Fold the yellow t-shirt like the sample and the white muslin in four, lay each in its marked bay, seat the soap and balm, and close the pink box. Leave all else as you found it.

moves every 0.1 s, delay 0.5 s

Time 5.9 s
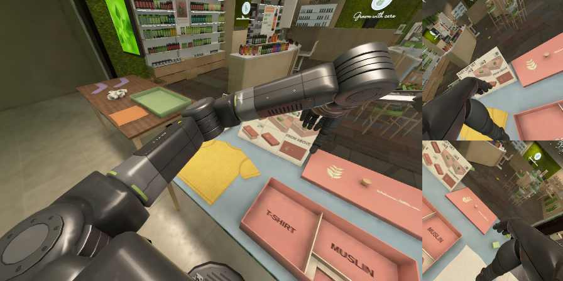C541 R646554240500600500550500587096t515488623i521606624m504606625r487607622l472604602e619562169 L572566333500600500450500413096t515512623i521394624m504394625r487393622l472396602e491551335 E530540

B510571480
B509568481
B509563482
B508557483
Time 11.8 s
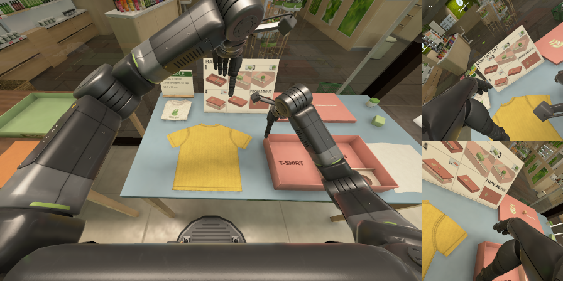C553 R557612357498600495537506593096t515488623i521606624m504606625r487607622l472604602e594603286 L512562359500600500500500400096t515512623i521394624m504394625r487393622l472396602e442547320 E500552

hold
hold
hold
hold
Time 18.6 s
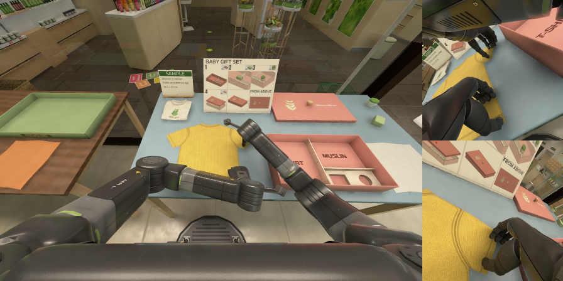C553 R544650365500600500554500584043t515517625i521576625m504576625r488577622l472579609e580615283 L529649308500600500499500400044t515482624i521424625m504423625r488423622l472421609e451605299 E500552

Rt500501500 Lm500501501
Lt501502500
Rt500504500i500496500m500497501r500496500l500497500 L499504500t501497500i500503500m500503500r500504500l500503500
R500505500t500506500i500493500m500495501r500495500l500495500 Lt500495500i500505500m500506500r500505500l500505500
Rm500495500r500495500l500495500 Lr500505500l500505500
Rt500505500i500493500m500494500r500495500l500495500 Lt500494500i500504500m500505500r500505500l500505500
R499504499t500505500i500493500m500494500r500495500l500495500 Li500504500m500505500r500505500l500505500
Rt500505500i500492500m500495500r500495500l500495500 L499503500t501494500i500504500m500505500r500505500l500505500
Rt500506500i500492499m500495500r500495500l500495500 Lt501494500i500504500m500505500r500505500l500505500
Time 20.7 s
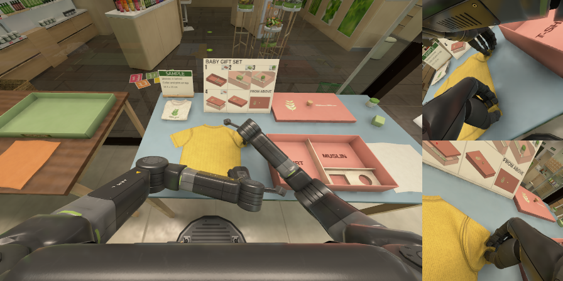C553 R544650365500600500554500584005t514533625i521551625m504554625r488554622l472557609e579615283 L529649308500600500499500400010t514467624i521442626m504442625r488445622l472442609e451605299 E500552

Rt502521493i499491496m500498498 Lt502483494i499510496m500506497
Rt504532487i498485493m501495496 L499504499t503471488i498516493m501509495
Rt504534485i498484492m501493496 Lt505464483i498519491m501512495
hold
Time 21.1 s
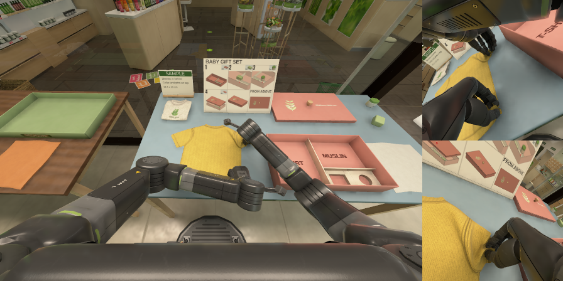C553 R544650365500600500554500584001t515533625i521549625m504549625r488548622l472550610e579615283 L529649308500600500499500400002t514464625i521447626m504446626r487452622l472450610e451605299 E500552

R501504500m500493497
hold
hold
Rt504532485
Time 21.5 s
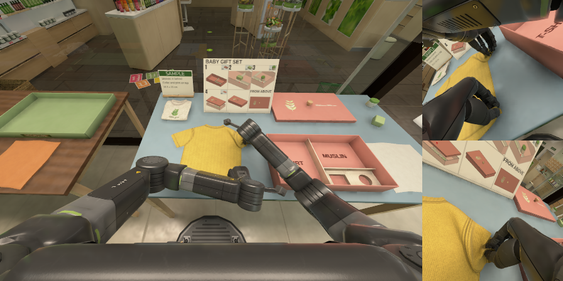C553 R544650365500600500554500584000t515534625i521547625m504549624r488548622l472549609e579615283 L529649308500600500499500400000t514463625i522450626m504447626r488453622l472451609e451605299 E500552

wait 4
L499505499
hold
L499504499
R501505500
hold
R501504500
hold
hold
hold
R498495500500498498500 L497499500499499499500
R496487500500495496500 L495495500499499497500
R493480500500492495500 L494491500499499496500
R491479500500491496500 L494490500499499496500
R489480500500492496500 L494490500500499496500
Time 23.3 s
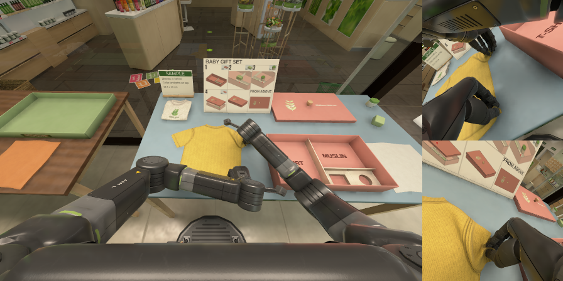C553 R544650365500600500554500584000t515536624i521549625m505549625r488548622l472549609e579615283 L529649308500600501499501400000t514463625i520449626m504447626r488453622l472451609e451605299 E500552

R488481501500492496500 L493491500500499496500
R486482501499492496500 L492491500500499496500
R485483501499492496500 L492491500500499496500
R483484501499492496500 L491492500500499496500
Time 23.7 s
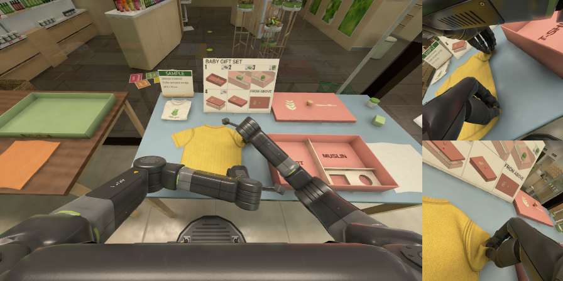C553 R542644365505600500547498588000t515536624i521549625m505549625r488548622l472549609e580613285 L527646308504600499500499400000t514462625i520449626m504448626r488453622l472451609e448605299 E500552

R482486500499492496500 L491493500500500496500
R481488501499491496500 L490494500499500496500
R481490501499491496500 L489495501500499496500e485497501
R480492501498492496500 L488496501500499496500e484497501
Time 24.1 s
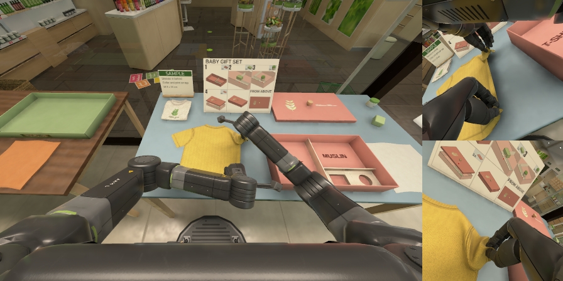C553 R538637365510600500537496593000t515536624i521549625m505549625r488548622l472549609e578611289 L525642308509600499501499400000t514462625i520449626m504448626r488453622l472451609e443605300 E500552

R479493501498492496500 L489497500500499496500e484498500
R479495501499492496500 L489498500499499496500
R478496501499492496500 L489499500499499496500
R479499501498492497500 L488500500500499496500
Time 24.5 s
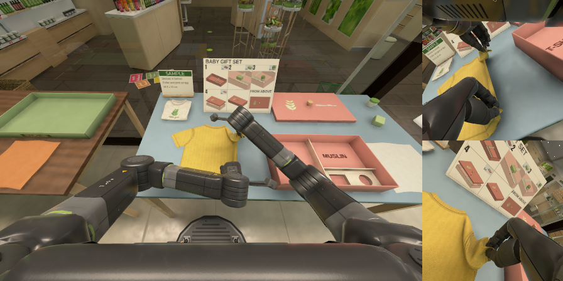C553 R531631366515599500526496596000t515536624i521549625m504549625r488548622l472549609e574608293 L522639309515599499501499400000t514462625i520449626m504448626r488453622l472451609e438605300 E500552

R478501501498492497500e488493510 L488501500500499496500
R479503501498492496500 L488502500500499496500
R478504501498492496500 L489503500500499496500
R480506501498492496500 L489504500500499496500
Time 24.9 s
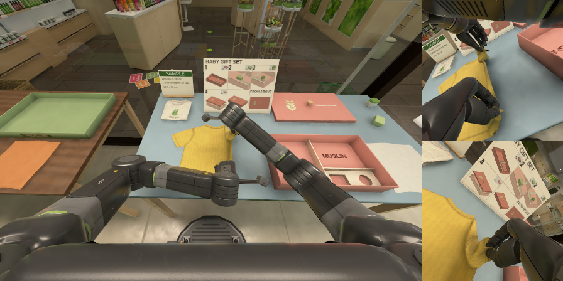C553 R524629366520598500516497599000t515536624i521549625m504549625r488548622l472549609e571606296 L518638309519598499503499400000t514462625i520449626m504448626r488453622l472451609e433604300 E500552

R480509500498492496500 L489504500499500496500
R482511501498492496500 L490505500499500496500
R483511501498493497500 L491506501500499496500
R490508501499495498500 L494505500
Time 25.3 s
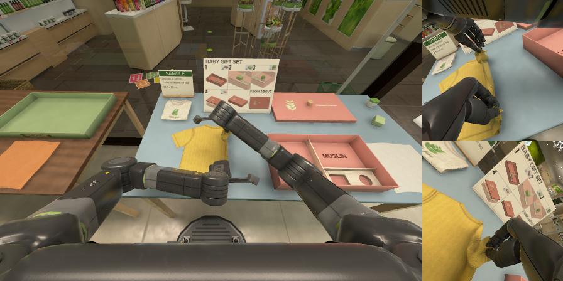C553 R516628366525597500505499600000t515537624i521549625m504549625r488548622l472549609e566604300 L514637309525597499504498400000t514462625i520449626m504448626r488453622l472451609e426605298 E500552

hold
R500501499
hold
hold
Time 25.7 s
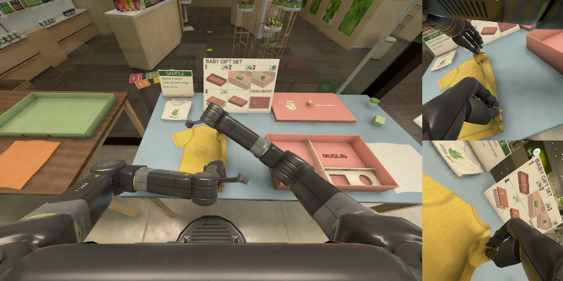C553 R508631367531595500494502600000t515537624i521549625m504549625r488548622l472549609e560603301 L510639309530595499504497400000t514462625i520449626m504448626r488453622l472451609e419605295 E500552

R500501500
hold
hold
hold
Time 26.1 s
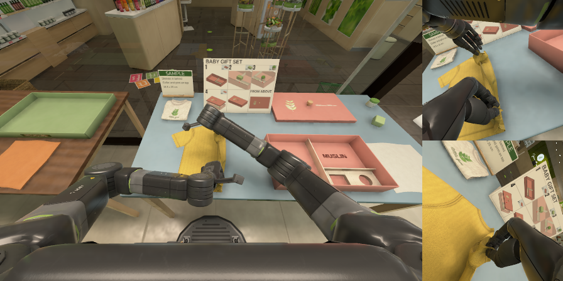C553 R506633367533595500490503599000t515537624i521549625m504549625r488548622l472549609e558603302 L508640310532595499505497400000t514462625i520449626m504448626r488453622l472451609e416605294 E500552

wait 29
R499505500499498497500 L500503499500500499500
R497511500498497495500 L499505499500500498500
R495516499497495492500 L498508499500500496500
R495518499497494491500 L497509498500500495500e489499495
R495519499497493490500 L498509498500500495500e489499494
R495519500497494490500 L498508498500500495500t505466484
R495517499497494491500 L499508498500500496500
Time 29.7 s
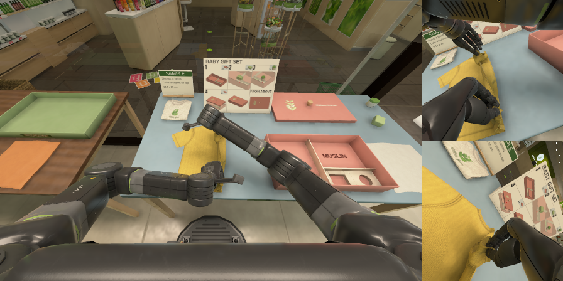C553 R506633367533594500490504599000t515537624i521549625m504549625r488548622l472549609e558603302 L508640310533595499505497400000t514462625i520449626m504448626r488453622l472451609e416606294 E500552

R496514499498495493500 L498507498500500497500
R498509500 L499505499500500498500i498520491
R499504500499499499500
hold
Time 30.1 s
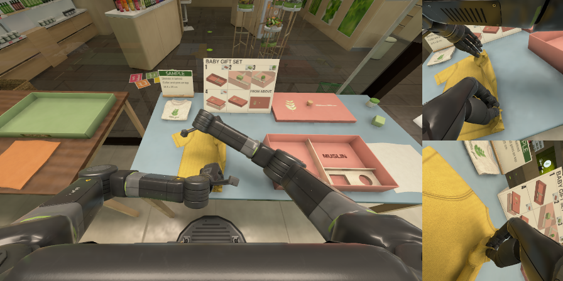C553 R504640367544590499483510598000t515537624i521549625m504549625r488548622l472549609e554602302 L508642309538593499505497400000t514462625i520449626m504448626r488453622l472451609e412606292 E500552

Lt504466484m501510495
hold
hold
L501501499t504465484
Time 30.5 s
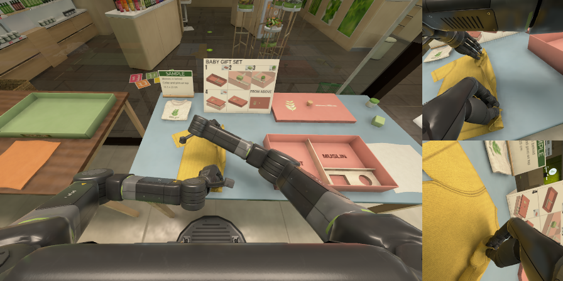C553 R503645367553585499478515596000t515537624i521549625m504549625r488548622l472549609e550602303 L507645309542591499505497400000t514462625i522449626m504449626r488453622l472451609e409607289 E500552

R501502500 L502500499t504465483
Li496520490
Lm501511494
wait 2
Lm503509495
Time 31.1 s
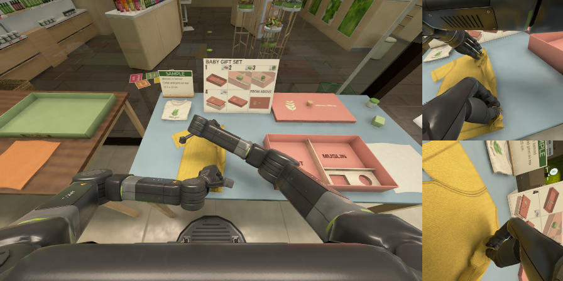C553 R503645367553585499478515596000t515537624i521549625m504549625r488548622l472549609e550602303 L507645309542591499505497400000t515461625i523449626m504449626r488453622l472451609e409607289 E500552

hold
hold
hold
hold
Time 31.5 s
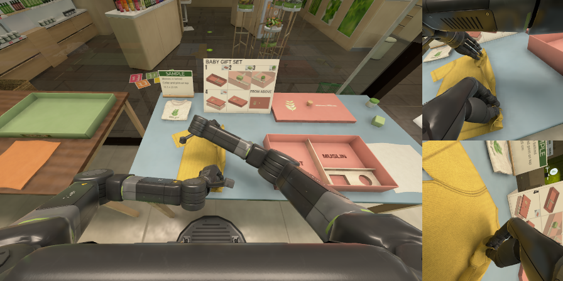C553 R503645367553585499478515596000t515537624i521549625m504549625r488548622l472549609e550602303 L508645309542591499505497400000t514461625i522448626m502451625r488453622l472451609e410607289 E500552

R504497500502502501500 L502500500500500501500
R508494499503504503500 L504499499500500503500
R512492499504506505500 L506498499500501504500
R514493499504507506500 L507497499500501505500
R515493499504508506500 L508498500501501505500
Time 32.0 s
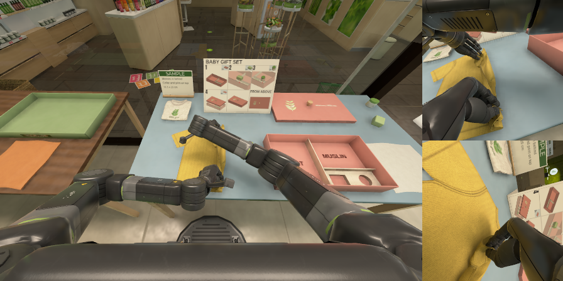C553 R503645367553585499478515596000t515537624i521549625m504549625r488548622l472549609e550602303 L508645309542591499505497400000t515461625i522448626m503450626r488453622l472451609e410607289 E500552

R515493499505509506500 L509498500501501505500
R517494499505510507500 L509498499501501506500
R519495498505510507500e518503496 L509498499500501506500
R520495498504511507500 L510499499500501506500
